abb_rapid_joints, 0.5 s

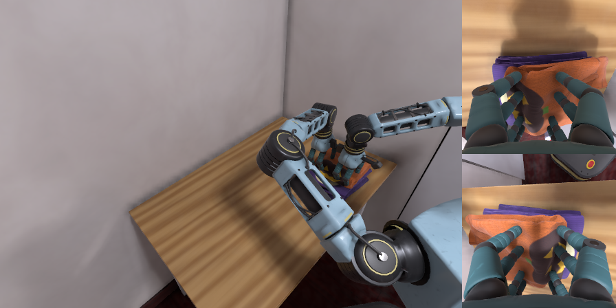R joints 119 -1 -111 84 112 -80 -46, 445 50 94, 14 -13 -98, -54 82 -19, 52, tips 19 -33 131, 19 34 132, -19 34 131, -19 -34 131. L joints 117 30 -117 86 118 -69 171, 536 103 96, 7 -18 -98, 54 -82 19, 51, tips 19 33 131, 19 -34 131, -19 -34 132, -19 34 131. Torso joints 527. Base. Camera -140 492 737, 78 -4 -63, -12 -99 -9
T_ROB_R: MoveAbsJ [118.9,-1.3,-110.7,84.1,112.3,-80.0,-45.9], vmax, fine, tool0;
T_ROB_R: g_MoveTo 51.6;
T_ROB_R: Set_thumb [18.8,-33.3,131.2];
T_ROB_R: Set_index [18.6,34.5,131.6];
T_ROB_R: Set_middle [-18.6,33.7,131.0];
T_ROB_R: Set_ring [-18.6,-34.1,131.2];
T_ROB_L: MoveAbsJ [117.1,29.7,-117.3,86.2,118.4,-69.1,170.7], vmax, fine, tool0;
T_ROB_L: g_MoveTo 51.0;
T_ROB_L: Set_thumb [18.7,33.1,131.2];
T_ROB_L: Set_index [18.6,-34.2,131.4];
T_ROB_L: Set_middle [-18.6,-34.5,131.6];
T_ROB_L: Set_ring [-18.6,33.7,131.2];
Set_torso [527.3];
Set_base [0.0,0.0,0.0];

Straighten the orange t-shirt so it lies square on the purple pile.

T_ROB_R: MoveAbsJ [120.5,-0.8,-108.2,83.1,113.6,-82.7,-46.8], vmax, fine, tool0;
T_ROB_R: g_MoveTo 24.3;
T_ROB_R: Set_thumb [18.8,-29.2,130.8];
T_ROB_R: Set_index [18.6,29.4,131.0];
T_ROB_R: Set_middle [-18.6,28.7,130.6];
T_ROB_R: Set_ring [-18.6,-29.0,130.9];
T_ROB_L: MoveAbsJ [119.2,30.8,-116.0,86.3,119.4,-72.5,170.3], vmax, fine, tool0;
T_ROB_L: g_MoveTo 24.3;
T_ROB_L: Set_thumb [18.7,29.0,130.9];
T_ROB_L: Set_index [18.6,-29.3,131.0];
T_ROB_L: Set_middle [-18.6,-29.5,131.3];
T_ROB_L: Set_ring [-18.6,28.8,130.9];
Set_base [0.1,0.1,0.0];
